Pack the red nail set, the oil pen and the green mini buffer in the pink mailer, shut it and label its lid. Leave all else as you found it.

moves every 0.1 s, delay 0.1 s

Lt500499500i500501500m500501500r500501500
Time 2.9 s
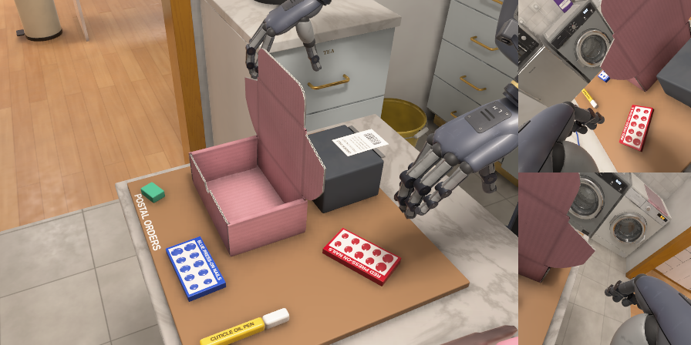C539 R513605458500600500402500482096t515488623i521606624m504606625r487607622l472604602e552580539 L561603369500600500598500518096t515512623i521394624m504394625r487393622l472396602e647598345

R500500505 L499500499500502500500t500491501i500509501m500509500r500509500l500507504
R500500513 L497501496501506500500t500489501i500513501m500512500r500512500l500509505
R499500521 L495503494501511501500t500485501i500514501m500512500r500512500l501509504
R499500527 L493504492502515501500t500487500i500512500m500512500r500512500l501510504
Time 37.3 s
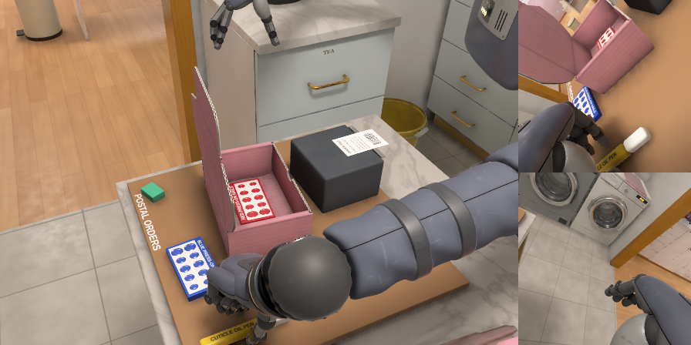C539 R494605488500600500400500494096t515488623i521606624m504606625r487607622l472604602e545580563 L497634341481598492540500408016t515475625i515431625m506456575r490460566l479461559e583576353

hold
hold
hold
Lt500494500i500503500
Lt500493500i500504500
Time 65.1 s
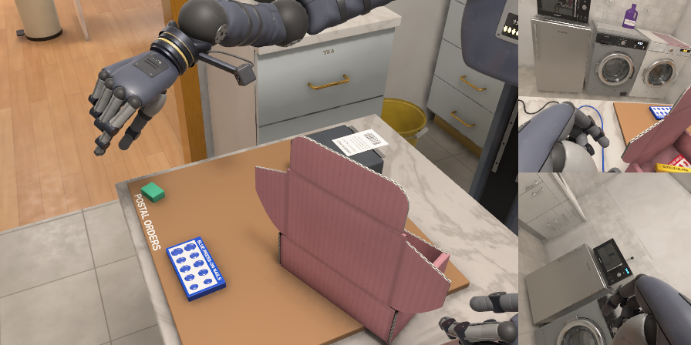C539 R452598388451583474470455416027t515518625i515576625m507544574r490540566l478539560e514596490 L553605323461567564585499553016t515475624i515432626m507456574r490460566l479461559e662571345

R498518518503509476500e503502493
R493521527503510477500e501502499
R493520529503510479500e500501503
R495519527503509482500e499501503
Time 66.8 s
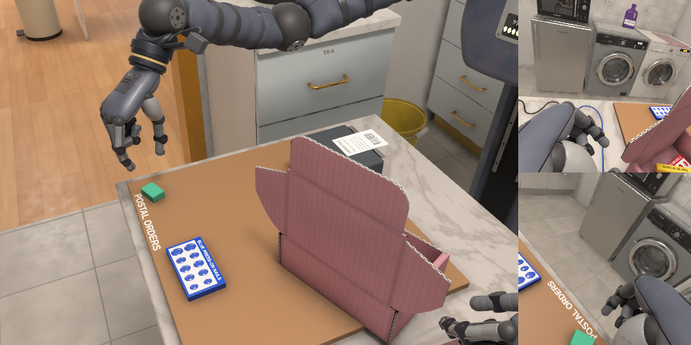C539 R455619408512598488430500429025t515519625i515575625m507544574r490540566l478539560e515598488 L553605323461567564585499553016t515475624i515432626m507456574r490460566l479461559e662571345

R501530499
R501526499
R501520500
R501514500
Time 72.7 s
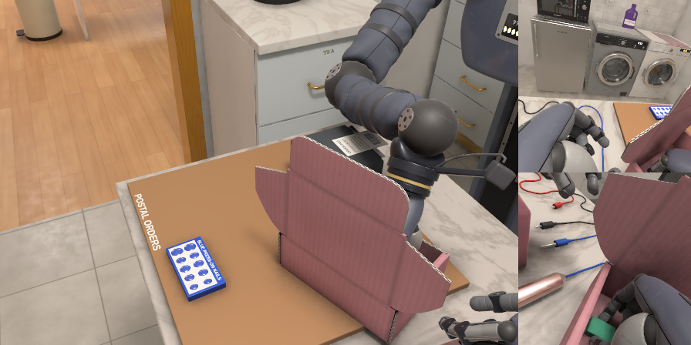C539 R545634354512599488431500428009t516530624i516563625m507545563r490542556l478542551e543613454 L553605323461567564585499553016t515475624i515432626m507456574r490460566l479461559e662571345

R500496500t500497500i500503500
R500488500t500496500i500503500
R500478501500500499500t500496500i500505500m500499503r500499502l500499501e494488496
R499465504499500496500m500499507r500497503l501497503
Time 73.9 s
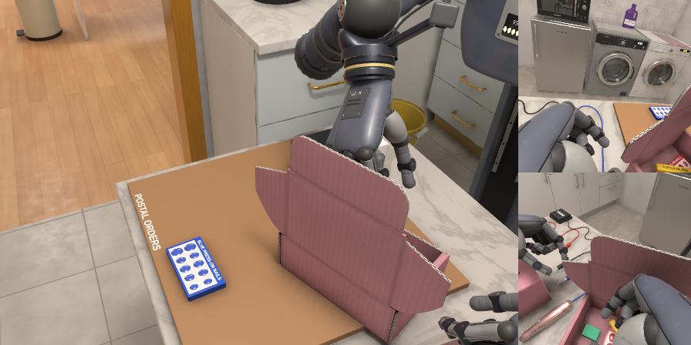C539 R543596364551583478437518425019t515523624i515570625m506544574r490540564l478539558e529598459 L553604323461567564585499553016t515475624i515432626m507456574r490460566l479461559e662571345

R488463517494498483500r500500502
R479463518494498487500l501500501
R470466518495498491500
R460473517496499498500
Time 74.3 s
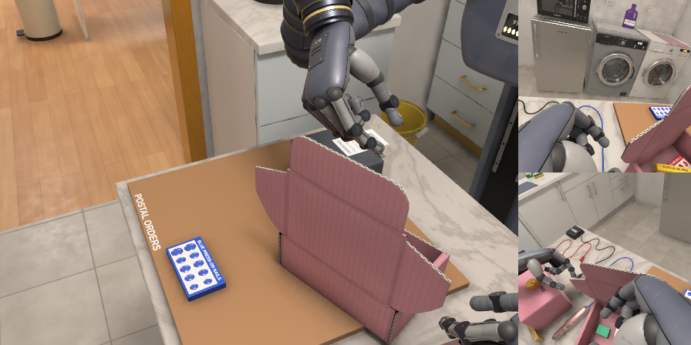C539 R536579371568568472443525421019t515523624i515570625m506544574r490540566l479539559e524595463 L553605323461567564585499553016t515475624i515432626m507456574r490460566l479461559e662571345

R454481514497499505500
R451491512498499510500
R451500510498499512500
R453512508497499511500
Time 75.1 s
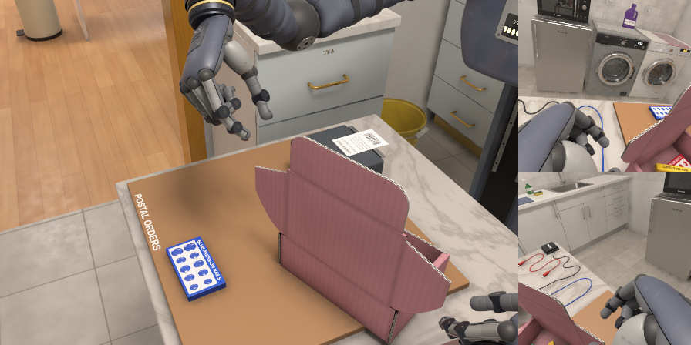C539 R498585379557575466445505417019t515523624i515570625m506544574r490540566l479539560e517591473 L553605323461567564585499553016t515475624i515432626m507456574r490460566l479461559e662571345

R494546500493496495500
R498536500495497496500
R499524500497499497500
R500511500
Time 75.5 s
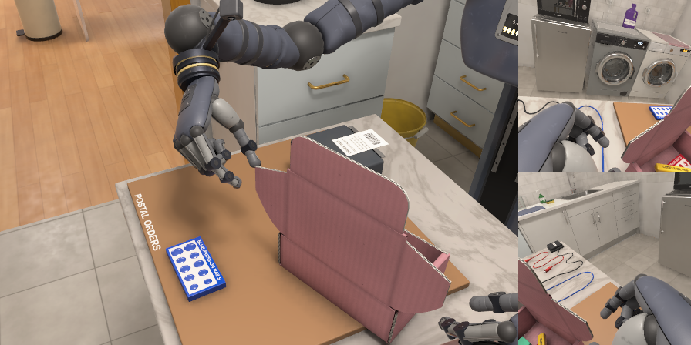C539 R496604379564568463449500414019t515523624i515570625m506544574r490540566l479539560e521604477 L553605323461567564585499553016t515475624i515432626m507456574r490460566l479461559e662571345

hold
hold
hold
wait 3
Le499512501
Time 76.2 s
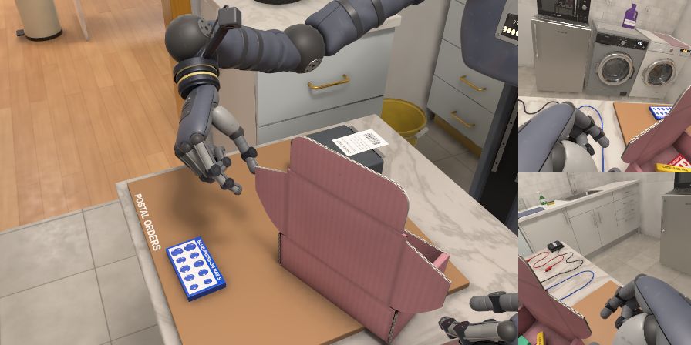C539 R496604379564567463449500414019t515523624i515570625m506544574r490540566l479539560e521604477 L553605323461567564585499553016t515475624i515432626m507456574r490460566l479461559e662571345

Le500520501
Le499518501
Le499517502
R500500500499499500500 Le497517502
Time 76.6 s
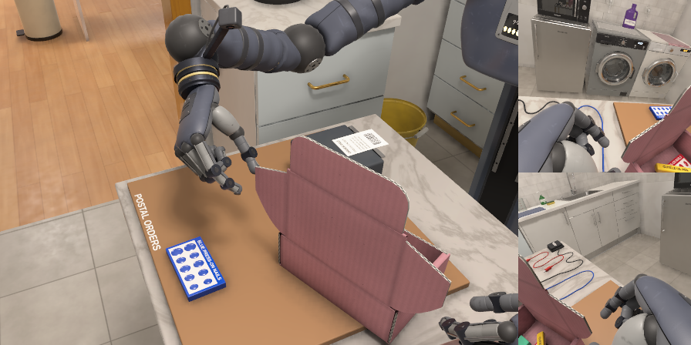C539 R496605379564567463449500414019t515523624i515570625m506544574r490540566l479539560e521604477 L554605323462567564585499553016t515475624i515432626m507456574r490460566l479461559e662577345

Le496518503
R500500500500500500500 Le496518504
Le494518504
Le493518505
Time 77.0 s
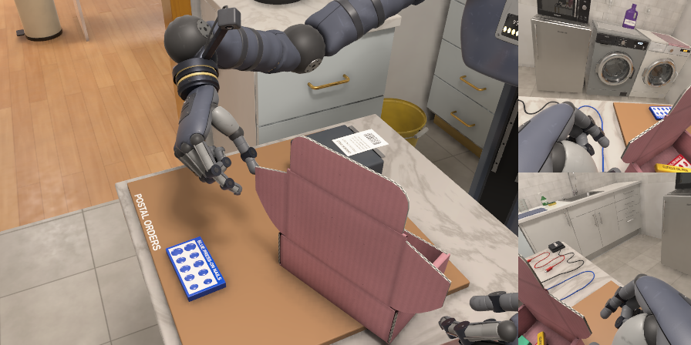C539 R496605379564567463450500414019t515523624i515570625m506544574r490540566l479539560e521604477 L553604323461567563585499553016t515475624i515432626m507456574r490460566l479461559e660585346

Le492518506
Le491517506
Le490517507
hold
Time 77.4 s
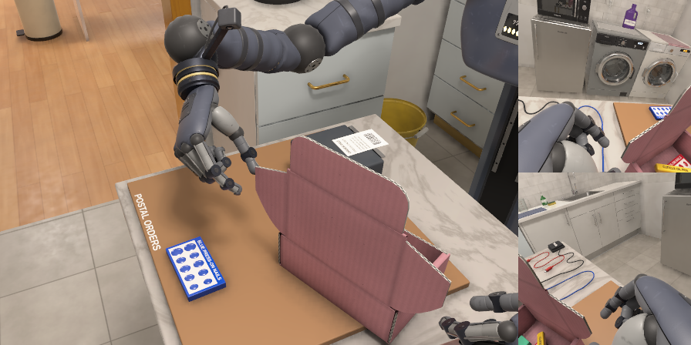C539 R496605379564567463450500414019t515523624i515570625m506544574r490540566l479539560e521604477 L554605323461567564585499553016t515475624i515432626m507456574r490460566l479461559e657593348

hold
hold
R507499494i500499500 L492499509t500499500i500501500
R514499487t501504500i501495499m500500499r500500499l500500499 L483499518499499501500
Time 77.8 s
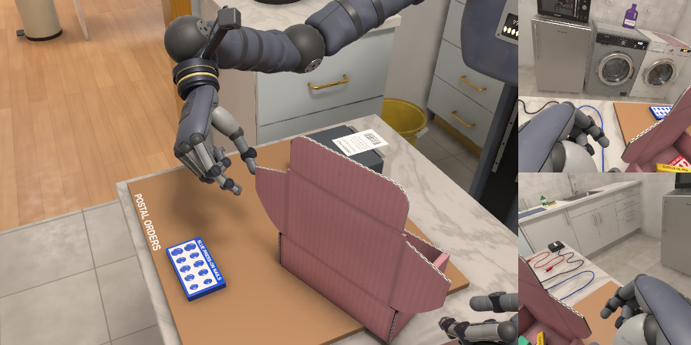C539 R496605379564567463449500414019t515523624i515570625m506544574r490540566l479539560e521604476 L553605324461567563585499553016t515475624i515432626m507456574r490460566l479461559e655595350

R519500480500503500500t500502501i500497500m500500501r500501500l500501500 L477500522499497501500
R521501477500507500500t500502500m500500501l500501500 L476500521500494501500
R521501478500511500500t500505499i500494499m500500499r500500499l500500499 L478501520500488500500
R518501481500516500500t500502500i500498500m501500500r500499500l500499500 L481501518500484500500
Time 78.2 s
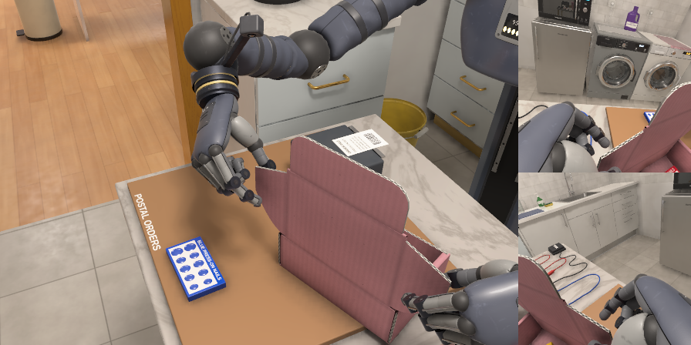C539 R503605371562567460445500416015t515525624i515568625m506543574r490541566l479540559e524607473 L544604332458567561582500557015t515474624i515432626m507456574r490460566l479461559e652597351

R513499488500518500500t500500501i500501500m500500501e505512505 L489499513500483500500
R508499496499518500500t500498501m500500501r500500501e503511508 L496499508500482500500
R504500501499518500500t500499500 L501500504501482500500
R503500504500518500500 L504500503501482500500
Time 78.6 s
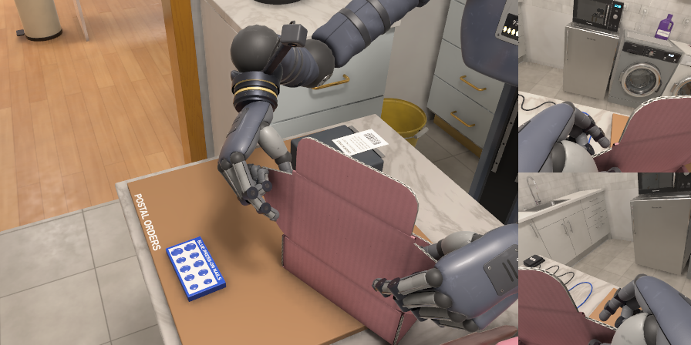C539 R509605365549568445426500433014t515526625i516567625m506543574r490540566l479539559e526612475 L538605337444567548565500576015t515474625i515432626m507456574r490460566l479461559e655599351

R502500504500518499500 L504500503500482500500
R502500504500518499500 L504501502500482500500t500498500
R503500503500518500500t500502499 L503501502500481500500t500497500l500500501
R503500502500518500500t500503499 L502500503500481500500
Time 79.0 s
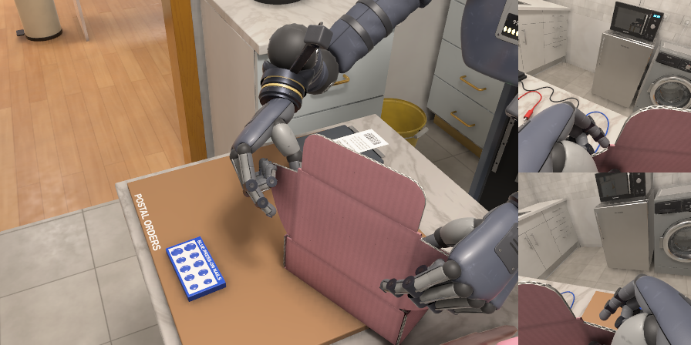C539 R509605366533567433410500456016t515524625i516567625m506544574r490541566l479539559e529617477 L539605337433567532543500590017t515476625i515432626m507456574r490460566l479461559e658602351

R504500501501519500500 L501500504500482500500t501496499
R506500500501519500500t500503500e509503487 L499501506500482500500t501496499
R509500497500517500500t500503500e505498487 L496501508500482500500t502496499
R510500494500515500500t500501500r500499500e502493487 L494501510501483499500m499501501
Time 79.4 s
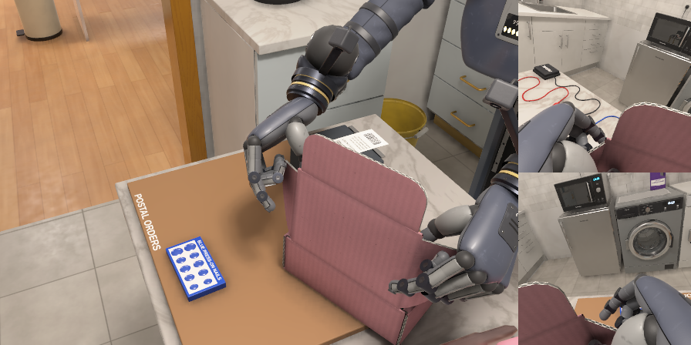C539 R510605367513567427402500482014t515526624i516567625m506544574r490541566l479539559e533620473 L540604338426567512516501599016t513474624i515432626m507455574r490460566l479461560e654605354

R508500494501511500500t500499500e500491489 L494500509500488499500
R506500496501507500500e499493492 L495500506500493500500t503496500
Re499496495 L497501504t504496500m500502500
Rm500499500
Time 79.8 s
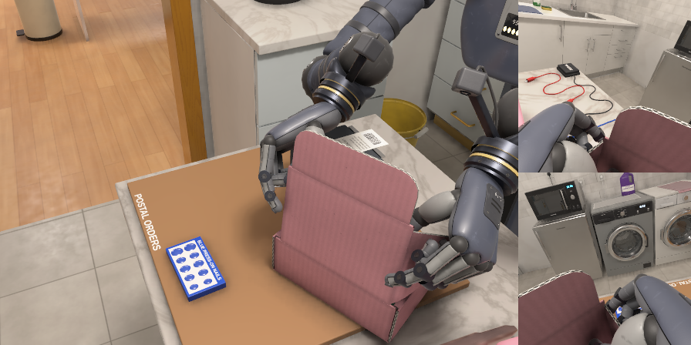C539 R512604365500567425400500500014t515527624i515568625m506544574r490540566l479539559e533617469 L538604341425566499498500600015t513474624i515432626m506455575r490460566l479461560e646606356

Lt505497500m500503500
hold
Rm500498499
R499501500501498501500t500493500i499506500 L499500500499501499500t505503500i500495500
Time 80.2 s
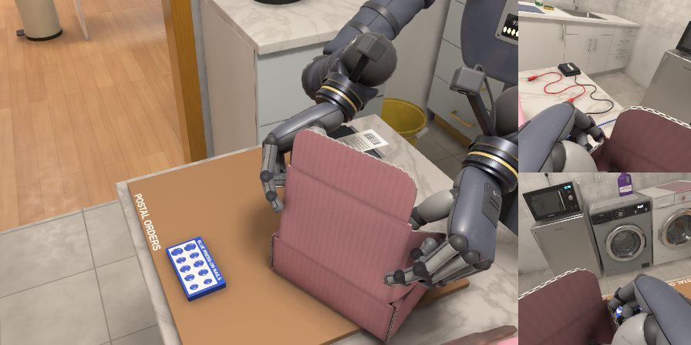C539 R512604365500567425400500500014t515526624i515568625m506544575r490540566l479539559e533617469 L538604341425566498498500600014t514473624i515433626m506456575r490460566l479461560e646606356

R495499503502492504500t500491500i499509500 L503499495496508498500t505509500i500491500
R490497507503486506500 L506497489493514497500t505510500
R487495510504484507500i500504500 L509495487492516497500t503508499
R488493511503483508500 L511493488492516497500t501504499m500499500
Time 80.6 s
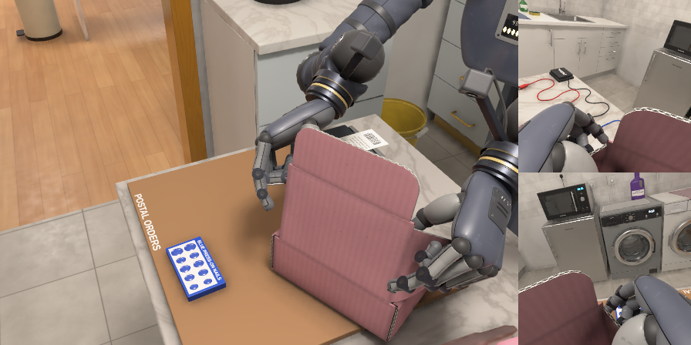C539 R510604367504568427401494489025t515519624i515575625m506543574r490540566l479539559e530616473 L539604339427568503510506599025t518481625i515425626m506458575r490460566l479461560e651605354

R492492513503483508500m500501500 L513492493492517498500t497501500
R497492515503483508500 L515492497493517498500t496499500
R499493519503483508500 L519493498493516497500e529485491
R497493521502484507500 L521493497492516497500t498498500
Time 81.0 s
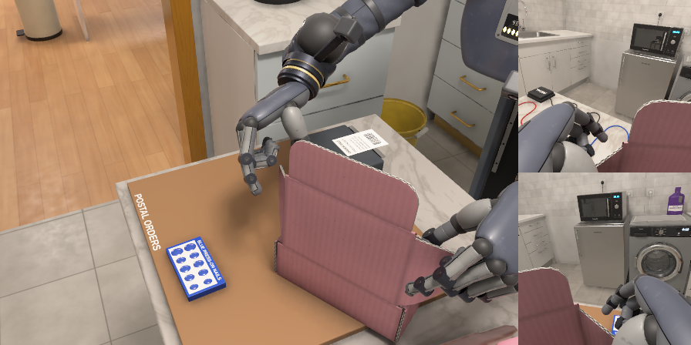C539 R507601372514573433409484463027t515518624i515577625m506543574r490540566l479539559e523613483 L545601336432572513535516592029t517485624i515424626m506457574r490460566l479461560e662601350

R493494519502484507500 L519494493492517497500
R488496513503483508500 L513496488493517497500
R481497504503483508500 L504497481493517498500
R480498498503486506500 L498498480493514498500
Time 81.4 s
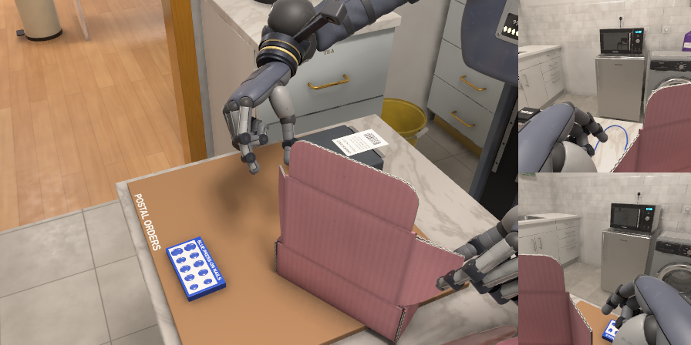C539 R504598380521577440423475441027t515517624i515577625m506543574r490540566l479539559e518608494 L553598333440577520558524578028t515483624i515424626m506457574r490460566l479461560e673594348

R488499497501492503500 L497499488496508499500
hold
hold
hold
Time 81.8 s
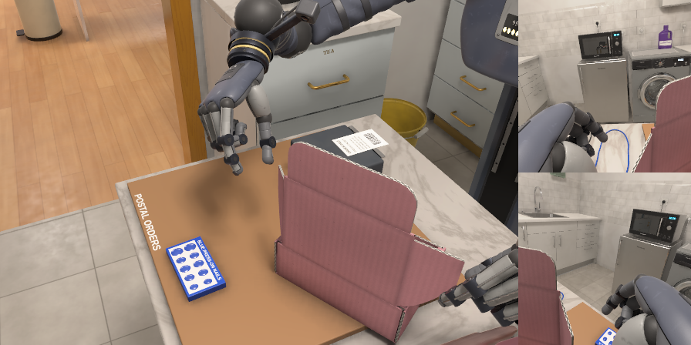C539 R499598380525580445434473430027t515517624i515577625m506543574r490540566l479539559e516604494 L553598327444580524568528568027t515483624i515424626m506457574r490460566l479461560e672592347

hold
hold
hold
R500500500
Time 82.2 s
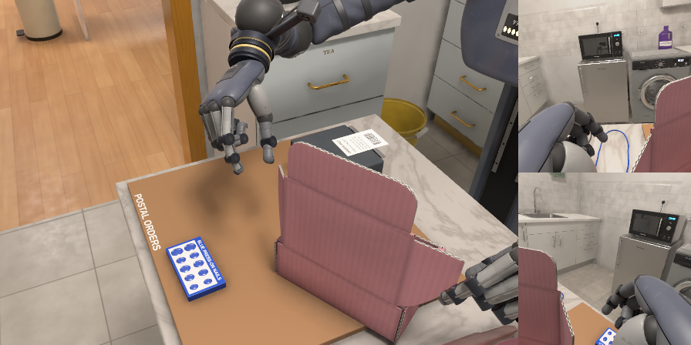C539 R499598380525580445434472430027t515517624i515577625m506543574r490540566l479539559e516604494 L553598328444580523568528568027t515483624i515424626m506457574r490460566l479461560e672592347

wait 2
R501501497501496500500
R501501493501492500500
R502500489500488500500
R502501487500486500500
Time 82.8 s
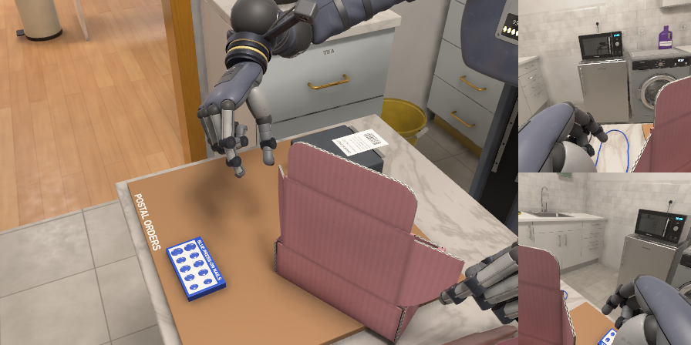C539 R499598378528580447438473426027t515517624i515577625m506543574r490540566l479539559e516603492 L553598328444580523568528568027t515483624i515424626m506457574r490460566l479461560e672592347

R502501488500487500500 L501500501500502500500
R503500490499490500500 L501501502500504500500
R505499492499494501500 L498501504500504500500
R507500494500496501500 L495501506500503500500
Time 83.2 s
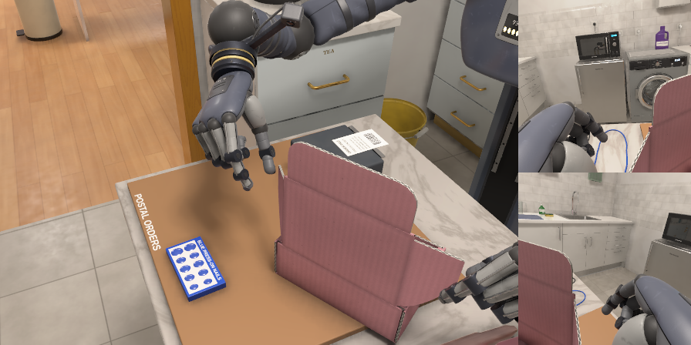C539 R501599373538580453453473416027t515517624i515577625m506543574r490540566l479539559e517601485 L553598328445580525570528566027t515483624i515424626m506457574r490460566l479461560e672592347

R509501496500495500500e500497496 L496500507500504500500
R509501496500494500500 L498500507500505500500
R508501495500493500500 L498501511500507500500
R509501493500492500500 L496502515500508500500
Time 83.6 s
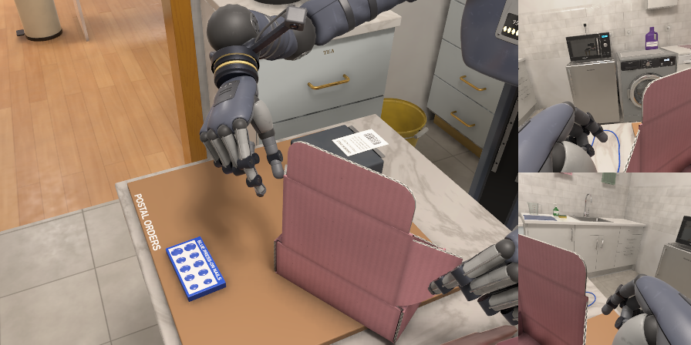C539 R505599371541580456460472413027t515517624i515577625m506543574r490540566l479539559e517600483 L552598331447580528574528561027t514483624i515424626m506457574r490460566l479461560e671592347

R510501491500491500500t501500501 L493501515500508500500
R511501490500491500500 L489501514500508500500t501500501
R510500491500492500500 L486501513500508500500
R508501493500493499500 L485501513500508500500
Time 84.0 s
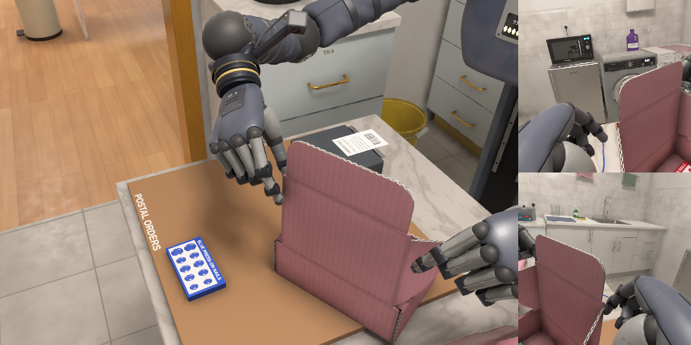C539 R509599368546580462473472408028t514517625i515577625m506543574r490540566l479539559e519599477 L549599337451580535581528551029t514484624i515424626m506457574r490460566l479461560e667593347

R507501494500495499500 L486501511500507500500t502498500
R505501494500496500500 L488500509500506500500t503497500
R504500496 L493500506t502496499
R502500499500499500500t502502499m500500501 Lt502495499i500502499
